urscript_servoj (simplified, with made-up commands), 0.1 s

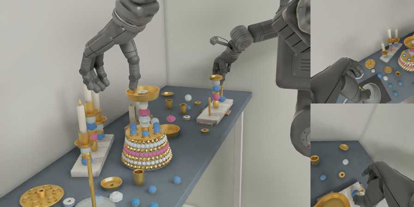R joints -20 79 -1 128 30 -74 104, 357 -428 114, 16 12 -98, 60 -80 0, 37, tips 15 11 124, 15 83 125, 6 43 72, -10 40 64, -21 40 57. L joints 47 117 -42 120 113 -49 13, 327 434 337, 1 -20 -98, -100 0 -1, 47, tips 15 -16 124, 21 -78 126, 4 -78 125, -12 -78 122, -27 -80 109. Torso joints 365. Base. Camera -25 1019 518, 40 -86 -32, -91 -41 -5
right: servoj([-0.3404, 1.3854, -0.0221, 2.2352, 0.5179, -1.2901, 1.8198])
right: rq_move(156)
right: set_thumb([0.015, 0.011, 0.124])
right: set_index([0.015, 0.083, 0.125])
right: set_middle([0.006, 0.043, 0.072])
right: set_ring([-0.010, 0.040, 0.064])
right: set_little([-0.021, 0.040, 0.057])
left: servoj([0.8282, 2.0369, -0.7397, 2.0871, 1.9713, -0.8625, 0.2199])
left: rq_move(129)
left: set_thumb([0.015, -0.016, 0.124])
left: set_index([0.021, -0.078, 0.126])
left: set_middle([0.004, -0.078, 0.125])
left: set_ring([-0.012, -0.078, 0.122])
left: set_little([-0.027, -0.080, 0.109])
set_torso([0.365])
set_base([0.000, 0.000, 0.0000])

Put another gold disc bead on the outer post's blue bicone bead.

right: servoj([-0.2177, 1.3948, -0.1103, 2.1576, 0.5775, -1.1553, 1.6430])
right: rq_move(155)
right: set_thumb([0.015, 0.010, 0.124])
right: set_middle([0.006, 0.043, 0.074])
right: set_ring([-0.010, 0.040, 0.065])
right: set_little([-0.021, 0.040, 0.058])
left: servoj([0.8290, 2.0376, -0.7403, 2.0878, 1.9722, -0.8624, 0.2194])
left: rq_move(128)
left: set_thumb([0.015, -0.015, 0.124])
